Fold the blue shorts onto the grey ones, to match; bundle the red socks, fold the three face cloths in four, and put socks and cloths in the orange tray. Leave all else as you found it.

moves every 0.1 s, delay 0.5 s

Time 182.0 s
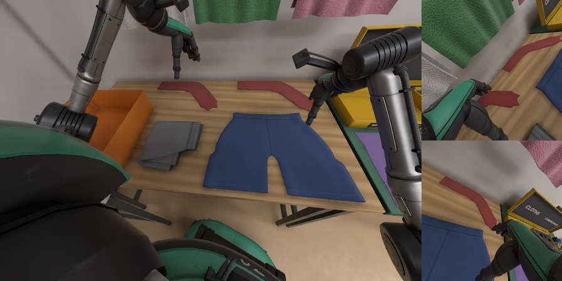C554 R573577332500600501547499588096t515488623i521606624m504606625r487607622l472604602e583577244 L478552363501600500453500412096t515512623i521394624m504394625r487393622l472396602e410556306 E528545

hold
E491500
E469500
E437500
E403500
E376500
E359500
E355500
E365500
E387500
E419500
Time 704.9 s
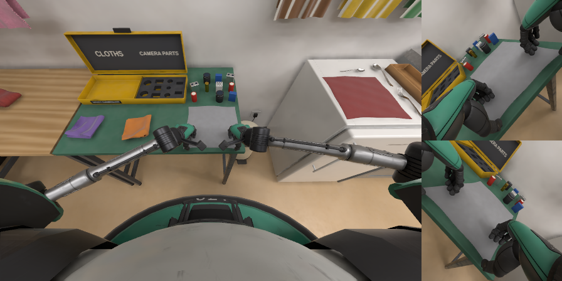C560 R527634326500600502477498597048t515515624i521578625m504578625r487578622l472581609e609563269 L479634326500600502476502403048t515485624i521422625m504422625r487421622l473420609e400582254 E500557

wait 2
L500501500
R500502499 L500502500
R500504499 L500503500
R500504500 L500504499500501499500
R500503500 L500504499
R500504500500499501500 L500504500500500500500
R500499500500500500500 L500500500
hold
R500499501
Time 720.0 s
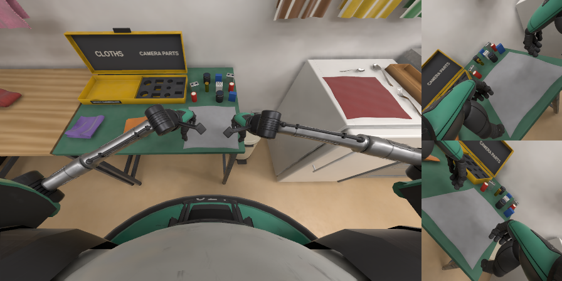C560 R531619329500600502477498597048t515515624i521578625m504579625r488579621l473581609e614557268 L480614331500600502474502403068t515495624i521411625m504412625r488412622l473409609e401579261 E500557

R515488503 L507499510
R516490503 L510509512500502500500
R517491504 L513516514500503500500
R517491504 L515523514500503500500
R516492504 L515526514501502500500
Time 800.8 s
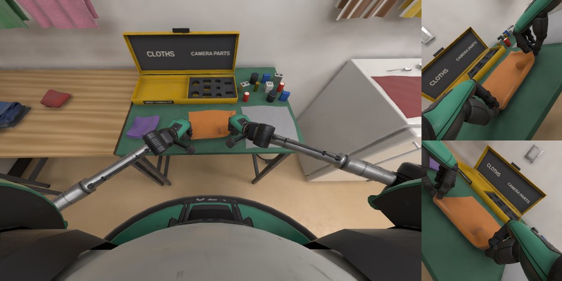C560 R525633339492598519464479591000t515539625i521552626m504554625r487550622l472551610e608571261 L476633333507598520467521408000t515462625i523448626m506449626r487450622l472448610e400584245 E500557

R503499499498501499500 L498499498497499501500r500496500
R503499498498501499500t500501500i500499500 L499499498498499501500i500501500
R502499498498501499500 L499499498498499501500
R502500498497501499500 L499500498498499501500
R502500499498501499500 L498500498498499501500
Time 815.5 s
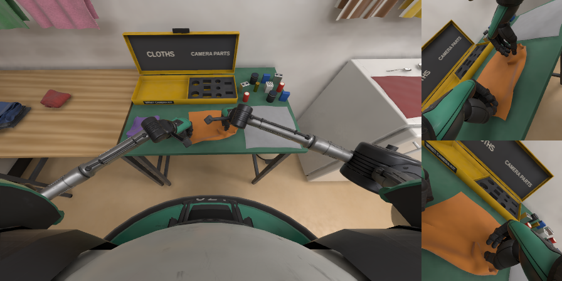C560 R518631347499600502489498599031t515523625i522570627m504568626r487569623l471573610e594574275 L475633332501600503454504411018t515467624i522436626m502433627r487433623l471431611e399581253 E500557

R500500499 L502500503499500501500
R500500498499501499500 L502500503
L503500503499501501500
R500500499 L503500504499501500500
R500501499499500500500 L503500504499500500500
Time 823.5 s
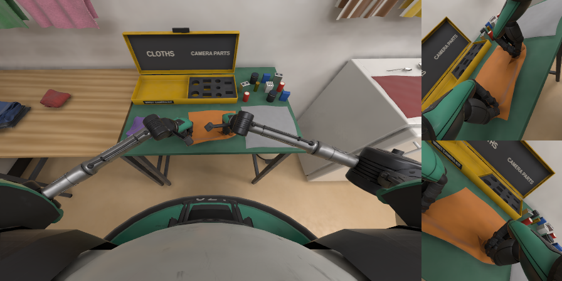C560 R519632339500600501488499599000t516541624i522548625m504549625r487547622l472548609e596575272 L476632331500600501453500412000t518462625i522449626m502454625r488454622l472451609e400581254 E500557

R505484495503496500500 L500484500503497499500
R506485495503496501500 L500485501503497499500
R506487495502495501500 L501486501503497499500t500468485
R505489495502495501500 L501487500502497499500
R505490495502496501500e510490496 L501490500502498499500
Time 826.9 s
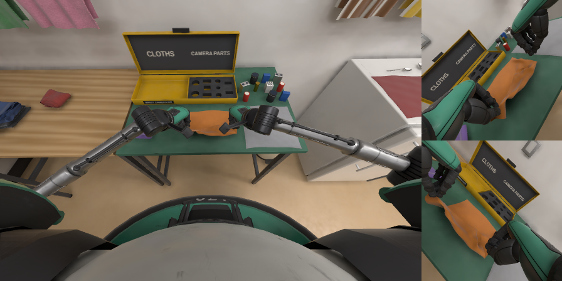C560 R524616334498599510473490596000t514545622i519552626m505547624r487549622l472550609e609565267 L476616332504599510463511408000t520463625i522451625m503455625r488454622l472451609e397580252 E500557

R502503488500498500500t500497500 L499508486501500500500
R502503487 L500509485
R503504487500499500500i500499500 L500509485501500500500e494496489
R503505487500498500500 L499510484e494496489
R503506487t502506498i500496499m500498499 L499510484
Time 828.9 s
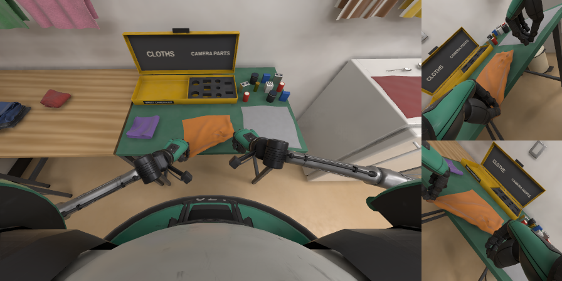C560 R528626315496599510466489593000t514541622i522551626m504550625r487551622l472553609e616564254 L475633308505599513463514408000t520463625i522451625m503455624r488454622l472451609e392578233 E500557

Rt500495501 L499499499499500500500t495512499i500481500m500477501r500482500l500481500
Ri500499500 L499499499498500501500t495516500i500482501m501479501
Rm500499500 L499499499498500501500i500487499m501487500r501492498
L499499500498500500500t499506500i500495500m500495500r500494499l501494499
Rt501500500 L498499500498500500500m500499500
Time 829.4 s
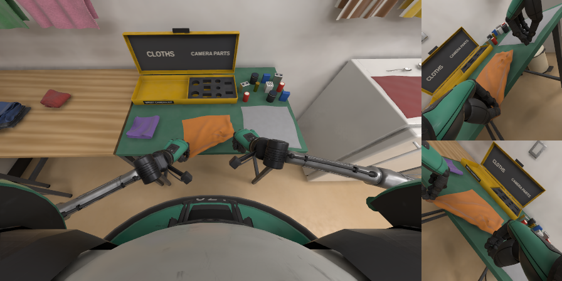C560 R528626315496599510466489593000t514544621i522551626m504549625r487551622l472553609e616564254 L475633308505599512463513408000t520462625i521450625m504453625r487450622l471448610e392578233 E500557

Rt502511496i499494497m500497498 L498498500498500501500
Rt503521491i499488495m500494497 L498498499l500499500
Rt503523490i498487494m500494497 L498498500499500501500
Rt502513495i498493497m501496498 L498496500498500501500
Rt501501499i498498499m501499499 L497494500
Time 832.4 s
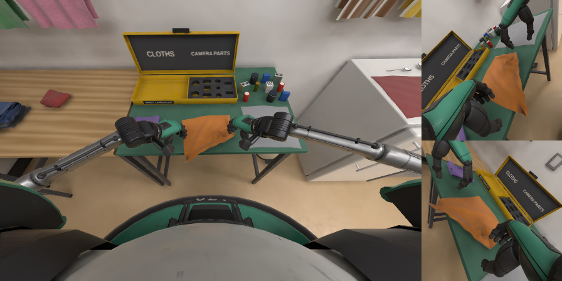C560 R527622328496600505439493579048t515516624i521578625m504578626r488579622l472581610e615558263 L468621321501600501442502419048t515484624i521422626m504422626r487422621l472420609e387569248 E500557

R495502525500484499500 L502502524500514500500
R494503526499483499500 L503503526500515500500
R493504527499483500500 L503504527500515499500
R493504527500482500500 L503505527501515499500
R493505526501483500500 L504506525501515500500
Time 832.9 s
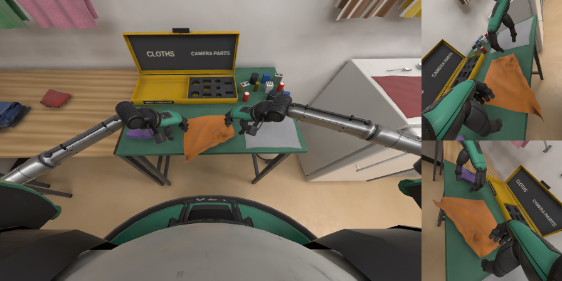C560 R526621338496600503423495563048t515516624i521578625m504578626r488579622l472581610e611555272 L468621331501600501426501432048t515484624i521422626m504422626r487422621l472420609e390569256 E500557

R493505524501484500500 L504505523501514500500
R494506520500486499500 L503506520500513500500
R495506517500489499500 L502506517500511500500
R497506513501491500500 L501506513500508500500
R498506509501493500500 L501506510501506500500
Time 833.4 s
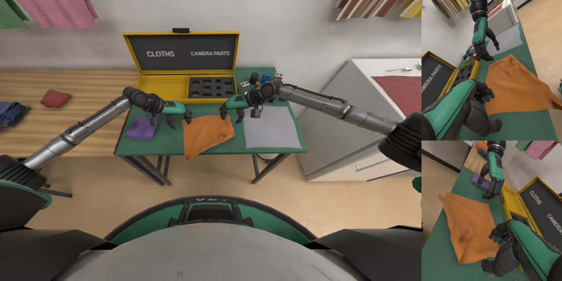C560 R523623352497600500407497536048t515516624i521578625m504578626r488579622l472581610e599558284 L470623344502600500411502455048t515484624i521422626m504422626r487422621l472420609e399572269 E500557

R499506506500495500500 L500506507501505500500
R500506505500496500500 L500506504500504500500
R500507504501497500500 L500507504500503500500
R500507503501497500500 L500507503500503500500
R500507503 L500507502
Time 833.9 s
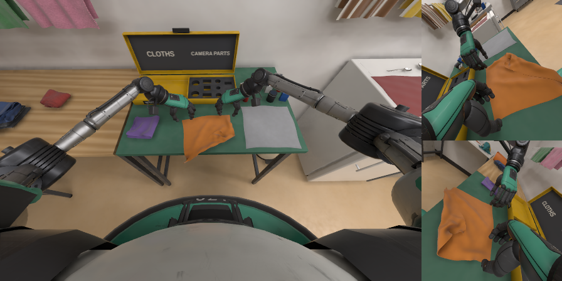C560 R521627361497600500401497515048t515516624i521578625m504578626r488579622l472581610e586560291 L471627354502600500403502474048t515484624i521422626m504422626r487422621l472420609e408572277 E500557

R500507502500499500500 L500507502500501500500
R500506501500499500500 L500507501
R500505500 L500505500500501500500
R500503500 L500503500
hold
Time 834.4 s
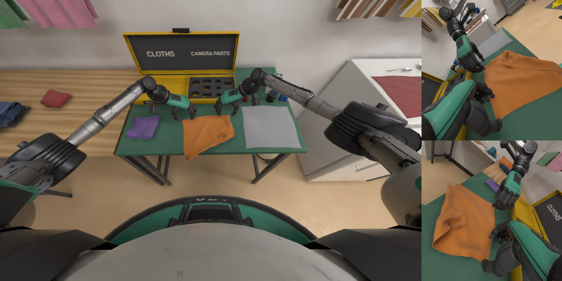C560 R520630364497600500400497508048t515516624i521578625m504578626r488579622l472581610e580562293 L471631356502600500402502481048t515484624i521422626m504422626r487422621l472420609e412573280 E500557

hold
hold
R500501499 L500500499
R500502499 L501502499
R499503498 L502503498
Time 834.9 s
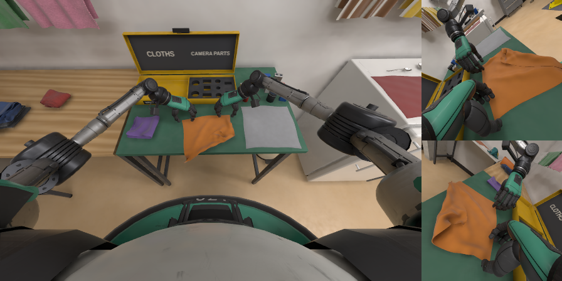C560 R520633364497600500400497507048t515516624i521578625m504578626r488579622l472581610e578562293 L471633357502600500402502483048t515484624i521422626m504422626r487422621l472420609e413573280 E500557

R499503498500500499500 L503503498
R499504497 L502503498
R499503498 L502503498
R499502498 L501502499
hold
L500500500
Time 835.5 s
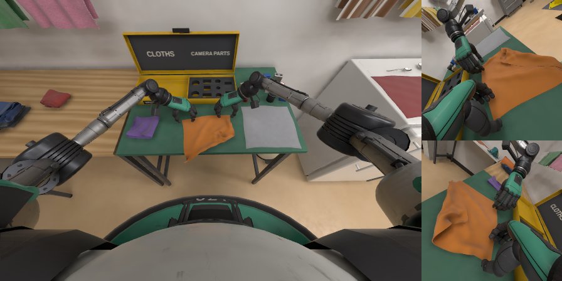C560 R520635364498600500400498507048t515516624i521578625m504578626r488579622l472581610e578563293 L472634356502600500402502482048t515484624i521422626m504422626r487422621l472420609e413574280 E500557

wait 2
R500501500 L500501500
R500502500 L500502500
R500503500 L500503499
R500504500 L500505499
hold
R501504500t501500500 L500506500
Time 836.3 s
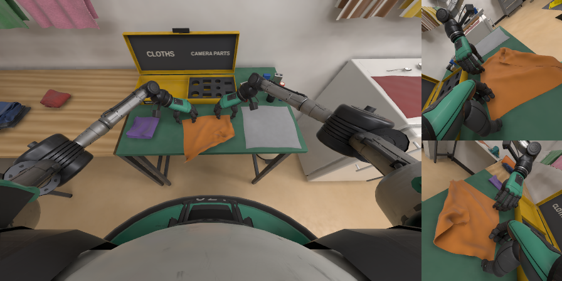C560 R520636363498600500400498507048t515516624i521578625m504578626r488579622l472581610e578563292 L473636356502600500402502482048t515484624i521422626m504422626r487422621l472420609e414574280 E500557

Rm500501500 L500505500500500500500t501500501
Rt501501500
hold
Lm500499500
Rm500501500
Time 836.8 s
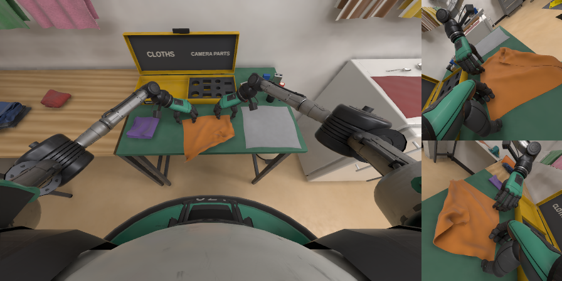C560 R520636364498600501400498507048t515515624i521578625m504578625r488579622l472581610e578564293 L473636356503600500402503482048t515485624i521422626m504423625r487422621l472420609e414574280 E500557

Rt501501501 Lt501499500
Rr500499500 Li500501500l500501500
Rt500505500i500495500m500496500r500495500l500496500 Lt500494500i500506500m500504500r500505500l500506500
L499505499500500500500m500505500
R500505500t500505500i500495500m500495500r500495500 L500505500i500506500l500506500
R498504500t500505500i500495500m500496500r500495500l500496500 L502505500499500500500i500506500m500505500r500505500l500506500
R497504500i500495500m500496500r500495500l500496500 L503505500i500507499m500505500l500506500
R496504500i500495500m500496500r500495500l500496500 L503505500t501493499i500507499m500505500r500504500l500505500
R496504500i500494500m500496501r500495500l500496500 L503505500t501493499i500507499m500505500r500504500l500505500
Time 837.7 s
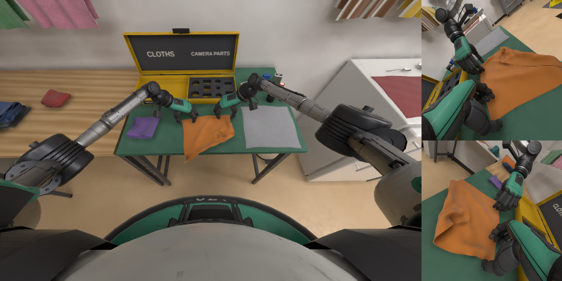C560 R520636364498600500400498507044t515516625i521575625m504576625r488575622l472578610e578564293 L473636356502600501402502482045t515484625i521425626m504424625r487425621l472424609e414574280 E500557

R495504500t500503499i500494499m500496500r500495500l500495500 L504504501i500505500m500505500r500504500l500505500
R495504500i500494499m500495500r500495500l500495500 L504504501500500500500i500504500m500505500r500504500l500505500
R496504500i500494500m500495500r500495500l500494500 L504504501t500493500i500504500m500504500r500504500l501505500
R496503500t501504500i500496500m500496500r500495500l501494500 L504504500i500504500m500504500r500504500l501505500
R496504500t501503500i500496500m500496500r500495500l501494500 L504505500t500493500i500503501m500504501r500504500l500505500
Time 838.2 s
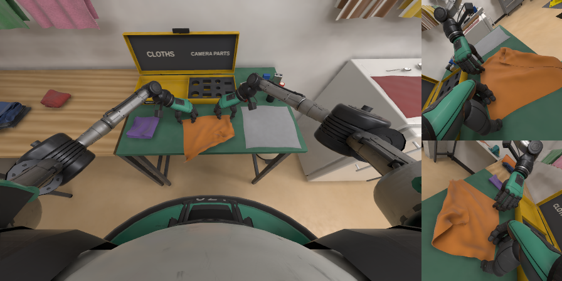C560 R519636364499600500400499507041t515514625i521569626m504570625r488568622l472573609e577564293 L474636356501600500402501482037t515484625i521432625m504431625r487431621l472432609e415574281 E500557

R497504500i500495500m500496500r500494500l500494500 L504505501t500491499i500504500m500504500r500504500l500505500
R496504500m500496500r500494500l500494500 L505505501t500489499i500504500m500505500r500504500l500505500
R496504500499500500500i500496500m500496500r500494500l500494500 L505504501t500489499i500505500m500505500r500504500l500505500
R497504500i500496500m500496500r500494500l500494500 L505504501500500500500m500504500r500504500l500505500
R497504500i500496500m500496500r500494500l500494500 L505504501t500489499i500504500m500504500r500504500l500505500
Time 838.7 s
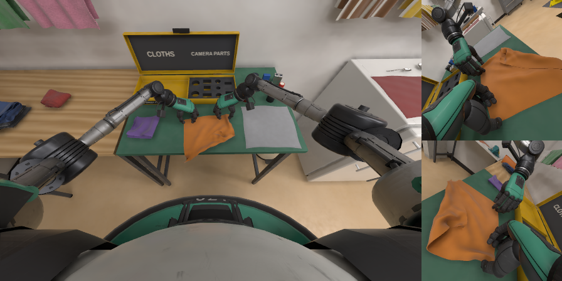C560 R517636364498600500400498507033t515513624i521561625m504562625r488560622l473564610e576564294 L476636357501600500402501482029t515483625i521439625m504438625r487437621l473440609e416574281 E500557

R496504500500500500500i500496501m500496501r500494500l500494500 L505504500t500489499i500504500m500504500r500505500l500505500
R496505500t500504500i500496501m500496501l500494500 L504504500t501488499i500504500m500504500r500505500
R497504500i501496500m500496501 Lt501488499i500504500m500504500r500505500
R498505500i501497499m500496500 Lt501488499i500504499m500504500r500505500
Rm500496500 L502505500t501487499m500504500r500505500
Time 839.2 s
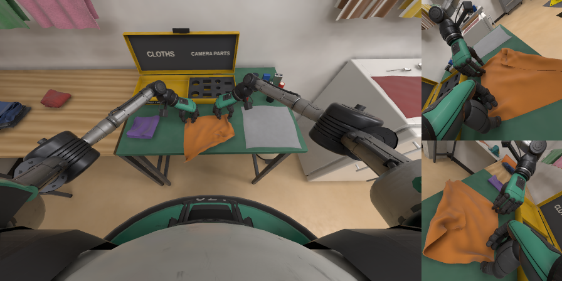C560 R515636364499600500400499507028t515512624i521554625m504555625r488551622l472555610e574564294 L478636357500600500402500482018t514478625i521447625m504445625r487443621l472447609e417574282 E500557

Rt501520498i499494498m500499499 Lt501487499m500504500r500504500
R501504500t502532494i498490496m500497498 L502505500t501485498
Rt503538490i498486493m501495496 L502504500t500484498
R499505500t503531491m501494498 Lt500483498
R500504501500500500500t502526491m500494498 Lt501486498
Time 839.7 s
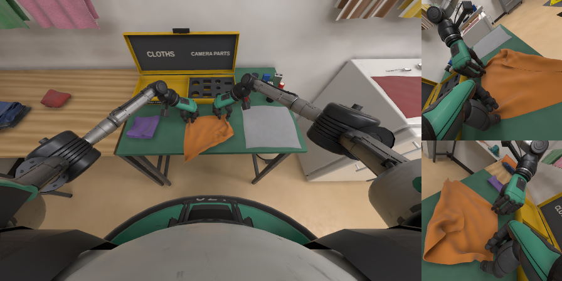C560 R513636364499600500400499507020t515512624i521547624m504548625r488547622l472549610e573564295 L479636357500600500402500482008t514474626i521452625m504451625r487451622l472451609e418574283 E500557

Rm500495499 Lt501484496i499501500m500502499
Rt502526490m500495498 Lt503474491i499507497m500505497
Lt504464484i498513494m501508495
Lt504463483i499514493m501509495
Lt504464484
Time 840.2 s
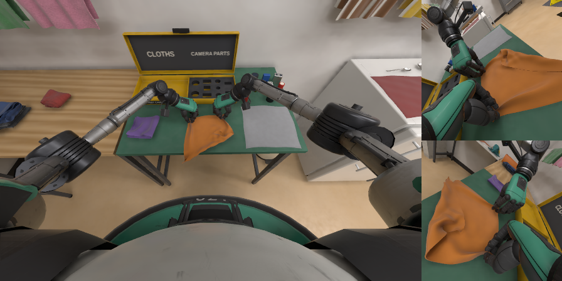C560 R513636364499600500400499507000t516530623i520543623m505544623r488547622l472549610e573564295 L479636357500600500402500482001t514468627i521452624m504453626r487453622l472451609e418574283 E500557

Li496513494
Rt502526490
R499503500 Li499515493
R500499499 L501499499499501500500t504465484
R501494498 L501494499
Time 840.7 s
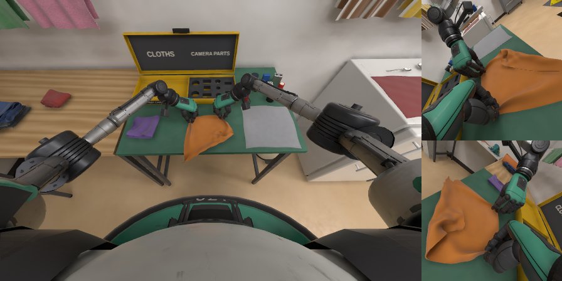C560 R514636364499600500400499507000t516530623i520543623m504543623r488547622l472549610e573564295 L479636357500600500402500482000t514465626i520452625m502454625r487453622l472451609e418575282 E500557

R502489498500501500500 L501489499
R502485497t502526490 L501486499t504466485i496515493
R504484496500501500500 L502484499
R505484496499501500500 L503483500
R507484495499501500500 L504481500
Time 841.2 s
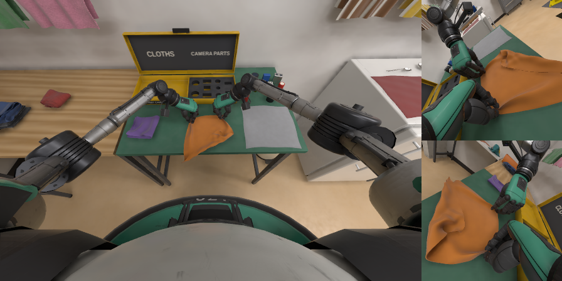C560 R514635363499600500400499507000t516531623i520544623m504543623r488547622l472549610e574563294 L479635356501600499401500483000t515463625i523452625m503454625r487453622l472451609e417574282 E500557

R509483494500501500500 L505481499i498517492
R509482493500501500500 L504481498
R508482492 L504481498
R505482490 L502481496
R503483489500500500500 L502482494501500500500
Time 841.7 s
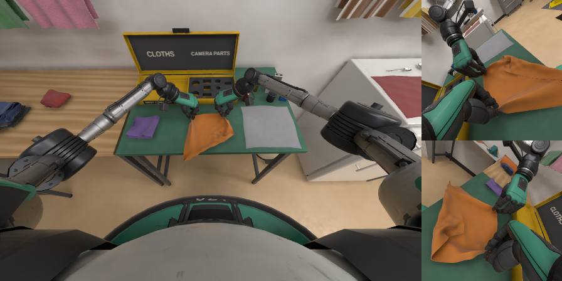C560 R516627361499600500400499509000t516531623i520545624m504543623r488547622l472549610e582561293 L480626356501600500401500483000t514462625i521450625m503454625r487453622l472451609e415572283 E500557

R502483487501500500500e517491495 L501482491
R502482486501500500500 L502482488502500500500
R502482484502500500500 L501483486502500500500
R502482483502500500500 L501483484502500500500
R502483482502500500500 L501483483502500500500
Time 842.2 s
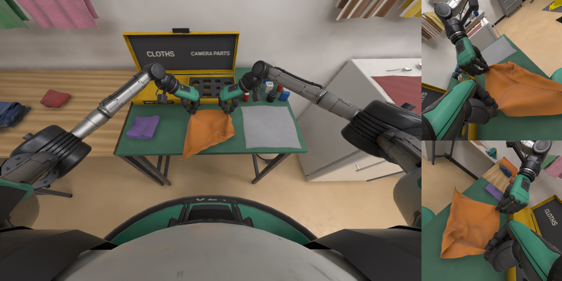C560 R519618357499600500401499510000t516532623i520545624m504543623r488547622l472549610e591558289 L482616355500600500401501483000t513462625i520450625m502454625r487453622l472451609e413570283 E500557

R501482482502500500500 L501483482503500500500
R501483482503500500500 L501483482503500500500
R501483483503500500500 L501483483503500500500
R502483483502500500500 L501483483502501500500
R502482483502500500500 L502484484502501500500
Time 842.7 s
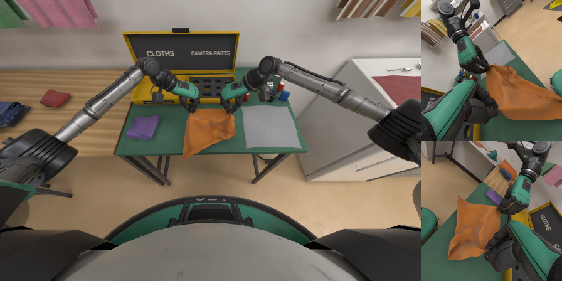C560 R520608348500600505401499510000t516532623i520545624m504543623r488547622l472549610e600553285 L483607347500600505402501483000t513462625i520450625m502454625r487453622l472451609e406569279 E500557

R502483484502500500500 L502484486e491493496
R501483485502500500500 L501484486501500500500
R501484485 L501484486502500500500
R501485485501500500500 L501486486
R502485487502500500500 L501486487501500500500
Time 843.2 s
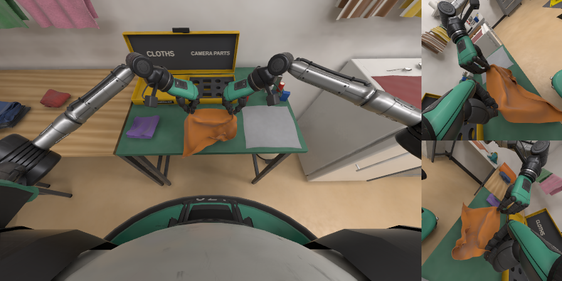C560 R521599339500600510401499510000t516532623i520545624m504543623r488547622l472549610e608550280 L483598338500599510401502483000t513462625i520450625m502454625r487453622l472451609e400567275 E500557

R502486487 L501486488501500500500
R501487488501500500500 L501487489501500500500
R501487488501500500500 L501488489501500500500
R501488489501500500500 L501489490501500500500
R501489490501500500500 L500490490501500500500
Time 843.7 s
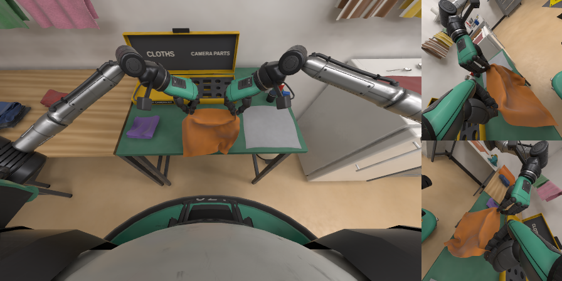C560 R521591332500599514401498510000t516532623i520545624m504543623r488547622l472549610e613546275 L484590331500599513401503484000t513462625i520450625m502454625r487453622l472451609e396565273 E500557

R501490491501500500500 L500491491501500500500
R501491492 L501492492501500500500
R501495495 L501495495
hold
hold
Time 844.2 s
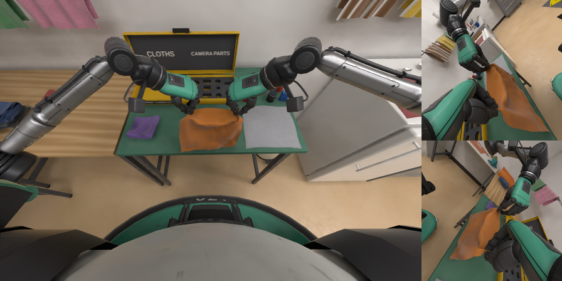C560 R522584326500599516401498510000t516532623i520545624m504543623r488547622l472549610e616544272 L484584326500599516401503483000t513462625i520450625m502454625r487453622l472451609e394563272 E500557

hold
hold
hold
hold
R500500500501500500500
